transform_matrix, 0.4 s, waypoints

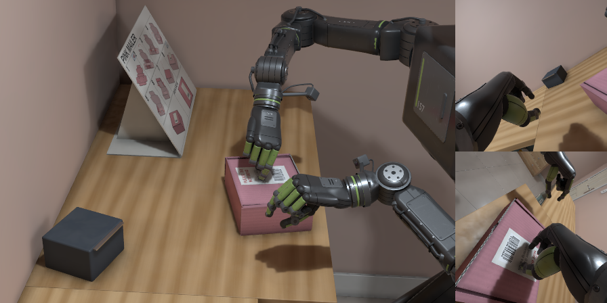R 447 -61 86, 21 -2 -98, 8 100 0, 19, tips 15 22 125, 15 70 125, 6 43 74, -10 40 66, -21 39 59. L 463 175 120, 67 -4 -75, -74 6 -67, 12, tips 15 -28 124, 16 -66 126, 7 -44 74, -10 -40 66, -21 -39 59. Base. Camera 762 1262 872, -16 -86 -48, -99 16 3
right matrix: -0.973 0.082 0.214 0.447 0.080 0.997 -0.015 -0.061 -0.215 0.003 -0.977 0.086; gripper: 0.019; thumb: 0.015 0.022 0.125; index: 0.015 0.070 0.125; middle: 0.006 0.043 0.074; ring: -0.010 0.040 0.066; little: -0.021 0.039 0.059
left matrix: -0.068 -0.743 0.666 0.463 -0.998 0.056 -0.039 0.175 -0.008 -0.667 -0.745 0.120; gripper: 0.012; thumb: 0.015 -0.028 0.124; index: 0.016 -0.066 0.126; middle: 0.007 -0.044 0.074; ring: -0.010 -0.040 0.066; little: -0.021 -0.039 0.059
base: 0.000 0.000 0.000

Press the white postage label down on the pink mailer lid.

right matrix: -0.975 0.080 0.208 0.449 0.079 0.997 -0.013 -0.061 -0.209 0.004 -0.978 0.086; thumb: 0.016 0.024 0.124; index: 0.014 0.070 0.125; little: -0.021 0.040 0.059
left matrix: -0.067 -0.743 0.666 0.465 -0.998 0.056 -0.039 0.175 -0.008 -0.667 -0.745 0.118; thumb: 0.015 -0.027 0.124; index: 0.015 -0.066 0.126; middle: 0.006 -0.043 0.074; ring: -0.010 -0.041 0.066; little: -0.021 -0.040 0.059
base: -0.001 0.000 0.000
